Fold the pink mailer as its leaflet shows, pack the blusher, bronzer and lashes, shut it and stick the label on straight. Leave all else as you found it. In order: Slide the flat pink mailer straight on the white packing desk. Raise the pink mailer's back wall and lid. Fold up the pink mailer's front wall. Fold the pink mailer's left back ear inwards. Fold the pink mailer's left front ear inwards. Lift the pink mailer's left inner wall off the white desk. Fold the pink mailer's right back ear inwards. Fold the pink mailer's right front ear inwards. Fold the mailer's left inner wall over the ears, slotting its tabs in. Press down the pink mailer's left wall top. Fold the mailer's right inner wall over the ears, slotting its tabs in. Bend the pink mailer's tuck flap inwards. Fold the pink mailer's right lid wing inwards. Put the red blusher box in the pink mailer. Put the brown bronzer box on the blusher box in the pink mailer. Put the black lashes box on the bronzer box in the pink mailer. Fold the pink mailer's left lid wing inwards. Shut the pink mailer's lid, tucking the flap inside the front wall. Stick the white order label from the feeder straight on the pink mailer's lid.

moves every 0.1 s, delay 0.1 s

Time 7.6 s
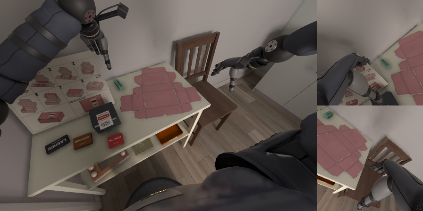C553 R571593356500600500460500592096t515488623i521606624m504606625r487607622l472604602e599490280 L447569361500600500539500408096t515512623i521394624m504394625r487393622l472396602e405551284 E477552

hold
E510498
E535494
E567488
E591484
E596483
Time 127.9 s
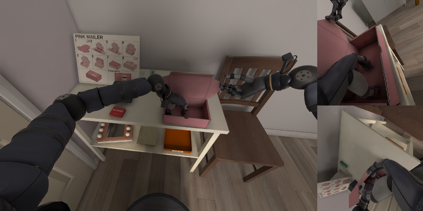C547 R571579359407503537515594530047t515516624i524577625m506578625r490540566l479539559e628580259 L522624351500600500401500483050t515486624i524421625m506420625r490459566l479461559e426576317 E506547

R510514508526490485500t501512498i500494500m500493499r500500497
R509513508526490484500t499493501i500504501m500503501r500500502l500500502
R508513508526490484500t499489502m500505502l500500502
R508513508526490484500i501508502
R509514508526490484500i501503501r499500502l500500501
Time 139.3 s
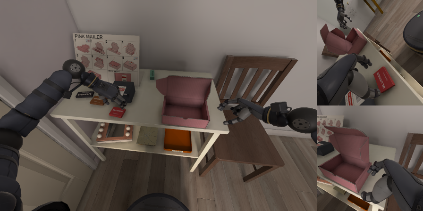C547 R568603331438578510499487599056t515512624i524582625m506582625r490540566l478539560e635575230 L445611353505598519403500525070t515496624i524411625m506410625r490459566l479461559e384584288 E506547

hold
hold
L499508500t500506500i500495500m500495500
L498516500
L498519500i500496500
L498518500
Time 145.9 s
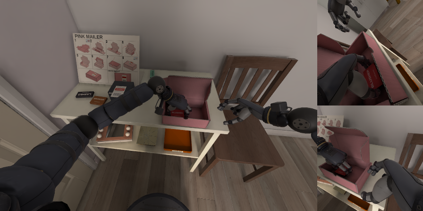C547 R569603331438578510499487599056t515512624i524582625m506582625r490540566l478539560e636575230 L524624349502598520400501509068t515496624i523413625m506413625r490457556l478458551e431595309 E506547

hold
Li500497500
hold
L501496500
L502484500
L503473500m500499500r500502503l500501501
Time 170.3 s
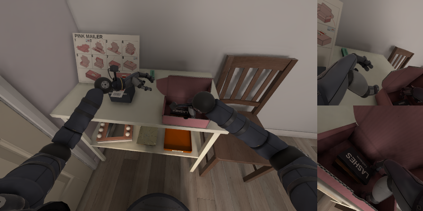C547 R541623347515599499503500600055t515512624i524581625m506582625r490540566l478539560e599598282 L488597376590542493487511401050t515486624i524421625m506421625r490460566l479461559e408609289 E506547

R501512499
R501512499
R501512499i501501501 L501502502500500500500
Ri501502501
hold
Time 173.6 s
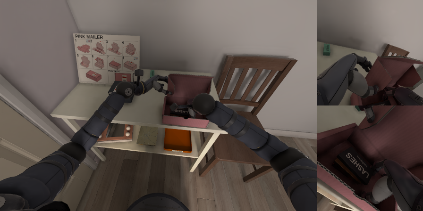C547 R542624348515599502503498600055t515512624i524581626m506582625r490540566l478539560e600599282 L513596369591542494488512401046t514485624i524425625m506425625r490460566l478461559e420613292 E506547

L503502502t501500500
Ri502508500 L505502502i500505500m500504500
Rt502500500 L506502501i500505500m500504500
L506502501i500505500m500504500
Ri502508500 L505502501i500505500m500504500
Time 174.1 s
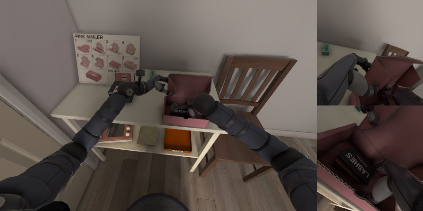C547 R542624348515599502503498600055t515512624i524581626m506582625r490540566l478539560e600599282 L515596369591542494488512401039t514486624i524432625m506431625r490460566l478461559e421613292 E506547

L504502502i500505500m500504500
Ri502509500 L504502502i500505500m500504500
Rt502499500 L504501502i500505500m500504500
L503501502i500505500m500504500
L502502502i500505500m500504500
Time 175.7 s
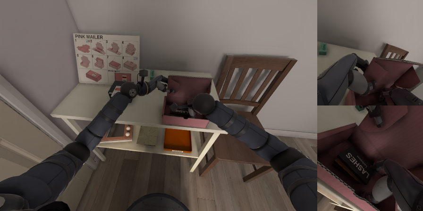C547 R541624348515599501503499600055t515512625i524581625m506582625r490540566l478539560e600599282 L517597369591542494488512401008t516469622i523446624m506447623r490460564l479460557e423613293 E506547

Rt501498500 L499502502t500493499i499508498m500510497r500500497l500500498
Lt500493499r500500497l500500498
Ri502509500 Lt499494499i500505499m498507497r500500497l500499498
Lt499492498i499505499m498508496r500499497l500499498
R500501502500500500500 Lt499489497i499505498l500499498
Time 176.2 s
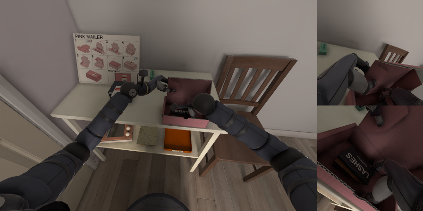C547 R542624348515599501503498600056t515512625i524583625m506582625r490540566l478539560e600599282 L517596369591542494488512401004t516469623i522450623m507451624r490460560l479460554e423613293 E506547

Lr500499498l500499498
Ri500501500 Lt499486496i499508497m500511495r500499499
Rt500501500i498493500
Ri498492500 Li498507498r499499499
Lm497509495r499499499
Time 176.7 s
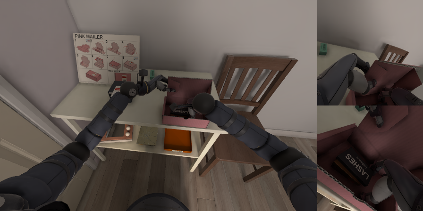C547 R541624348515599501503498600060t515510625i525588625m506582625r490540566l478539560e600599282 L517596369591542494488512401003t516470623i524452624m508453624r490459557l478458551e423613292 E506547

R500500500t500502500i499496500
Ri499496500
hold
Ri500499500
Rt500498500i500503500m500502500 Lt498487496i499505498r500499500
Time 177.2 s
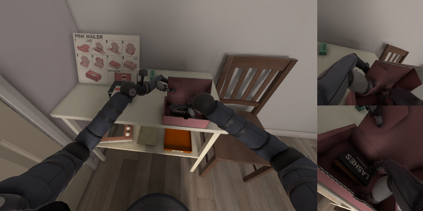C547 R541624348515599501503498600055t515512625i523580625m506582625r490540566l478539560e600599281 L517596369591542494488512401003t516470623i523452624m508453624r490458556l478458551e423613292 E506547

Rt500497500i500504500m500503500 L501505499t499494499i499502499m499504498
L502508498t500501500i500499500m500499500r500501500
L502508497t500502500i500498500m500498500r500501500
L501506496t500503500i500497500m500498500
L500502496t500504500i500497500m500497499
L500501496t499508500i501485500m501486499r500501502l500501501
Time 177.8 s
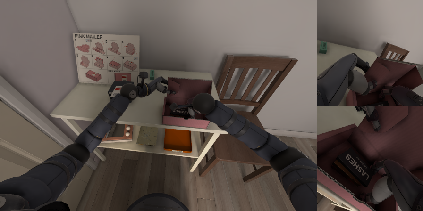C547 R541624348515599501503498600061t515509625i523584625m506585625r490540566l478539560e599599281 L517598367591542494488511401009t516473624i523449625m508449625r490458556l478458551e423614290 E506547

L495500497t499517500i502474500m500473499r500501506l501502505
L489499498t499522500i501472499m499471499l500501504
L483499498t500520499i499484500m498484500l500501503
L480499498t500507500i499496500m498496501r500500502l500500502
R501487499498499499500 L479499501t500497500m499502501r500500502
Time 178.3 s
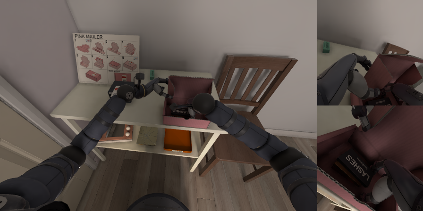C547 R541624348515599501503498600061t515509625i523584625m506585625r490540566l478539560e599599281 L513599366591542494488511401063t515497624i524419625m508419624r490459562l478460555e419615288 E506547

R502469497499499499500 L480499506t500491501r500500502l501500502
R500457494504499500500 L482500510t500491500i500501500r500500502
R499454490509500500500 L485499512t500491500r500500502l500500502
R499465477510500502500 L481491508500500502500r500500502
R500482462508499506500 L472482503500501504500t500497500
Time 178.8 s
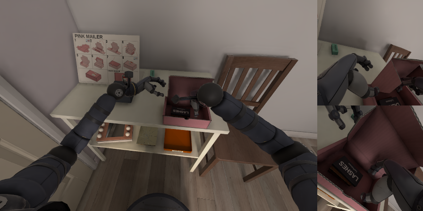C547 R542607345515599507502493600061t515509625i523584625m506585625r490540566l478539560e600594285 L503598369591542494488511401054t515489624i524420625m507420625r490460565l479460558e413612288 E506547

R516495458505498514500e537506458 L478472498502501510500l501501501
R536501464503496522500 L495463496504501518500
R550504475500493526500 L507460496504502522500
R554505488497491526500 L510461496504502523500
R552503501494489524500 L511464497504501523500
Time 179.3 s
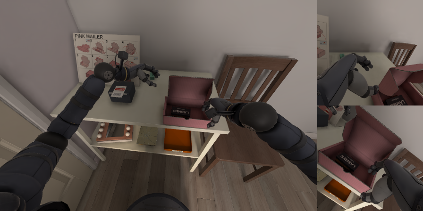C547 R551603328490598516500484599061t515509625i523584625m506585625r490540566l478539560e624592255 L495585369580559494484512402051t515486624i524420625m507420625r490460566l479461560e407598297 E506547

R548503520491485518500 L518468500504501522500
R544505537490482511500 L527473503504502522500
R532509547490480504500 L534480505504502521500
R519511551491478499500 L537484505504501520500
R504511552493477494500 L537486503503501518500
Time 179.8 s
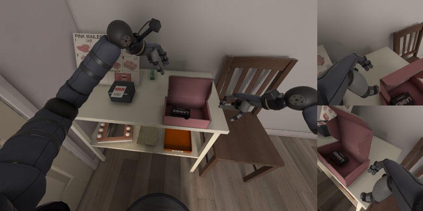C547 R576606339458590490473498596061t515509625i523584625m506585625r490540566l478539560e629584249 L506568370545589498475511404051t515486624i524420625m507420625r490460566l479461560e421575315 E506547

R492511551495477491500 L537488501503501516500
R482510545497479491500 L539492500503501514500
R470509534498483491500 L542497499503501512500
R463508520499488493500 L545500497503501511500
R463505507 L545501495502501510500e546477497
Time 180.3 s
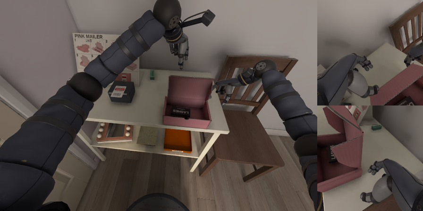C547 R571611363478592467438513577061t515509625i523584625m506585625r490540566l478539560e607582285 L527563371517599502471507405051t515486624i524420625m507420625r490460566l479461560e446558321 E506547

R472503498501499498500e495502503 L540503495502500508500e537475494
R484502494e501506497 L530508497502500506500e525480494
R493500494 L518510499501500504500e516488496
R497500497
L501501500
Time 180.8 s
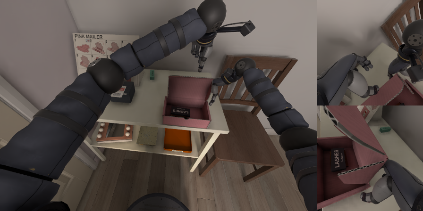C547 R558613364483593467435515574061t515509625i523584625m506585625r490540566l478539560e602584289 L545566369502600505469505405051t515486624i524420625m507420625r490460566l479461560e464547319 E506547

hold
hold
hold
hold
L499499499
L499498498
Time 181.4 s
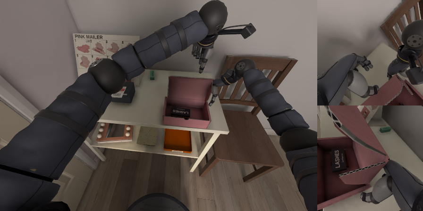C547 R558613363483593467435515574061t515509625i523584625m506585625r490540566l478539560e603584289 L545567369502600505469506405051t515486624i524420625m507420625r490460566l479461560e464548319 E506547

hold
hold
R500500499 L500501497
R501500495 L500507486501501500500e490498502
R502500492 L500514474502501500500e482495503
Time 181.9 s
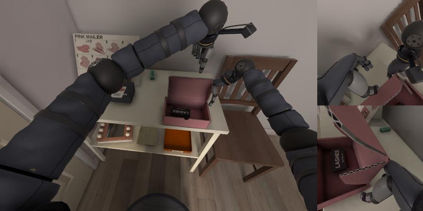C547 R558613363483593467435515574061t515509625i523584625m506585625r490540566l478539560e603584289 L545567368502600505469506405051t515486624i524420625m507420625r490460566l479461560e464548319 E506547

R502499494 L499518472e485496503
R501499497 L498521476e487503502
L497522479501500500500
L497522479502500500500
R500499501 L497524476503500499500
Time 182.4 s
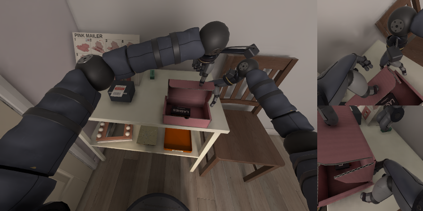C547 R559612361483593467435515574061t515509625i523584625m506585625r490540566l478539560e605584287 L545575355502600508468508406050t515485624i524420625m507420625r490460566l479461560e457546321 E506547

L496528474506500498500
R499500499 L496530477508500497500
R500501498 L497530484510500497500
R500501497 L498527493512500496500t501500501
R500500497 L499524499512500496500t501498501
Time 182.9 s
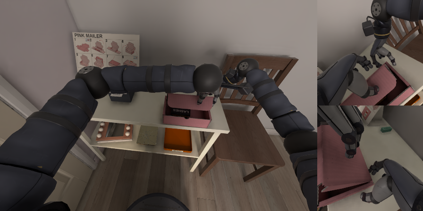C547 R559612361483593467435515574061t515509625i523585625m506585625r490540566l478539560e605584287 L543589343507598520469521407052t515488624i524420625m507420625r490460566l479461560e452555322 E506547

Ri501499500 L499520502510500497500e497519498
L499516502508500497500t500493500
R499501499 L499515501506499498500t500491500
Ri502496501 L499515500504499499500t500489499
Ri502495501 L499514499t500488499
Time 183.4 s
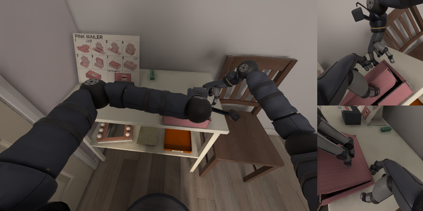C547 R559613360483593467435515575063t515509625i523588625m506585625r490540566l478539560e606585286 L543600342512593535470537412057t516492625i524420625m507421625r490460566l479461560e450565321 E506547

Ri502494501 L499513499500500501500t500488499
Lt500489499
Ri502493500 L500503503t500490500
Lt500490500
hold
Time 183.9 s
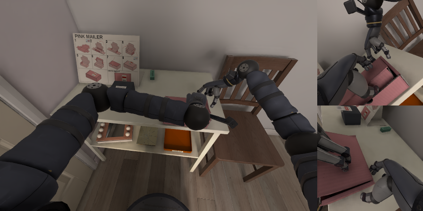C547 R559613360483593468436514575063t515509625i523587626m506585625r490540566l478539560e606585286 L543605340512593535470537412052t515487624i524420625m507421625r490460566l479461560e450568320 E506547

Ri502492500
L500501503497499501500
R499501500i502492499 L500505501491499503500
Ri502492499 L500507500486500505500t500491499e504498500
L500507498483500506500e506497500
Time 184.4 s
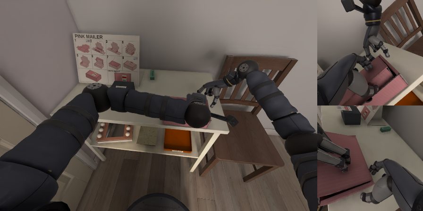C547 R559613360483593467436515575062t515509625i524586626m506585625r490540566l478539560e605585286 L542605340510594531470533410050t515485625i524420625m507421625r490460566l479461560e451568320 E506547

R499500499 L500510497485500505500e504499500
L500513498490500503500t500492499i500501500m499501500e503504499
Ri500496500 L500512498495500502500t500489499i500505500m500505500r500500499l500500499
Lt501486498i499507500m500508499r500500497l500500497
R499499503i500497501 L497504501500500501500t501490499
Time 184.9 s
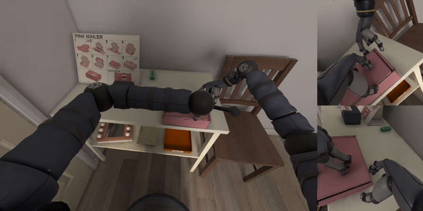C547 R559613361483593467435515575060t515509625i525583625m506585625r490540566l478539560e605585286 L542609338504599510469511406051t515483624i524418625m506416625r490460566l479461560e452568320 E506547

R500496509 L491494503502499500500t501491499i500507500m500507500r500500497l501500497
R502493511i500498501 L479486506508497499500t501489499i500508500m500505500r500500497
R505490509i499501500 L463485508516495497500t499509501i501497500m500497501r500500502l500500502
R507487505i499504500 L452489508521494496500t499513501i500495500m500495501r500500502l500500502e459497500
R509487502 L448491509523494495500t499513501r500500502e456498497
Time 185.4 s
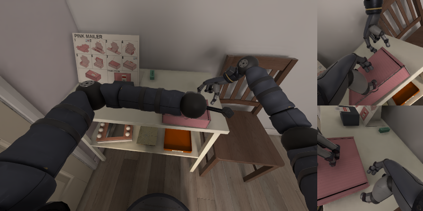C547 R560610364483593467435515574059t515509625i524580626m506585625r490540566l478539560e603582289 L533604339505597522473523407032t516473623i523426625m506425625r490460562l479461556e444566321 E506547

R511488501i500503500 L448493509523494495500i500498500r500500502l500500502e457500494
R511488500 L448494509522493495500e458503491
R510488499 L448494509522493495500e459502489
R510488499 L449494509522493496500e461501488
R508490500 L459495507518495497500
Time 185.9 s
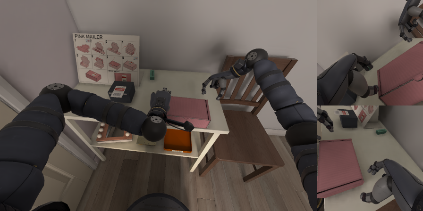C547 R565604365483593467435515574061t515509625i524585626m506585625r490540566l478539560e604578290 L507600345508581558486559420050t515486624i524421625m506421625r490460566l479461559e419567317 E506547

R505496500 L480497503509497498500
L496500501
hold
R500500500
hold
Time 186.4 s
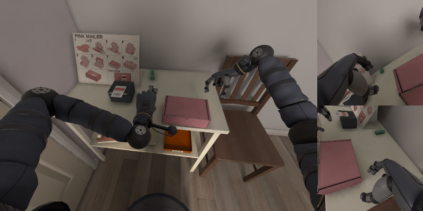C547 R568601365483593467435515574061t515509625i524585626m506585625r490540566l478539560e605577290 L493598348507567574494574433050t515486624i524421625m506421625r490460566l479461560e411568314 E506547

hold
R499499500
hold
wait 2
Lt500502501i499496501m500503499
Lt500510501i497488501m499517490
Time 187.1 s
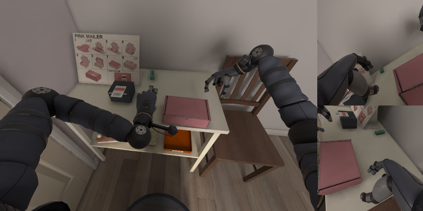C547 R568600365483593467435515574061t515509625i524585626m506585625r490540566l478539560e605577290 L493598348507567574494574433050t515486624i524421625m506421625r490460566l479461560e411568314 E506547

Lt500519500i494480500m499531472
Lt501522498i494479498m500530456
Lt501516497i495486497m501516463
Lt500508498i497494498m501502482
Lm500501494
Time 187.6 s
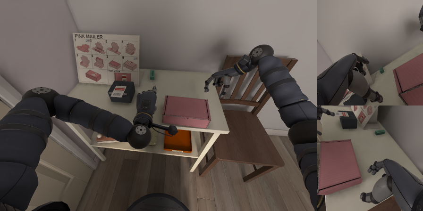C547 R568601365483593467435515574061t515509625i524585626m506585625r490540566l478539560e605577290 L493598348507567574494574433070t516510623i516395624m506456578r490460566l479461560e411568314 E506547

Lm500501497
Lt500501500
Le499505498
Le495519493
Le493529489
